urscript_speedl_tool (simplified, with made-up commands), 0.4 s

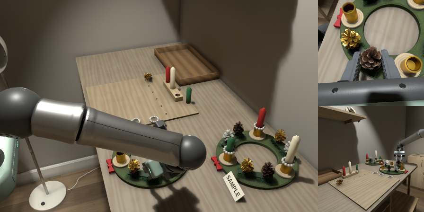R -27 614 574, -39 75 53, 80 0 60, 34. Camera 1572, -1 57 82, 100 1 0

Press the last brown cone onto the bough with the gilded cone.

speedl(in_tool([-0.002, 0.000, 0.003, -0.08, 0.03, -0.10]), a=5)
rq_move(199)
